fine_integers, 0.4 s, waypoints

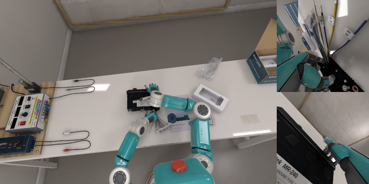R 436 -325 48, 19 -7 -98, 61 -77 17, 0, tips 42 63 53, 15 54 69, 3 60 74, -9 54 70, -21 45 60. L 367 -235 35, 59 -59 -56, 75 66 9, 21, tips 10 -10 82, 10 -52 83, 4 -29 49, -7 -26 44, -14 -26 40. Camera 181 4 808, 36 -33 -87, -77 -64 -7
43593,-32546,4798,28298,10019,2398,0,4236,6296,5265,1501,5393,6941,315,5964,7384,-902,5402,7020,-2080,4539,6026,36655,-23472,3539,9471,19755,-3873,2071,1006,-997,8168,975,-5245,8297,429,-2870,4923,-706,-2608,4377,-1437,-2599,3953

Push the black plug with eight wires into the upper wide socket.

43377,-32239,4613,28428,9913,2423,0,4237,6293,5266,1602,5199,6845,294,4205,6834,-835,4438,6722,-2074,4555,6039,37157,-23834,3379,9345,19759,-3781,2096,994,-990,8167,848,-5208,8255,427,-2867,4951,-713,-2610,4377,-1421,-2551,3886
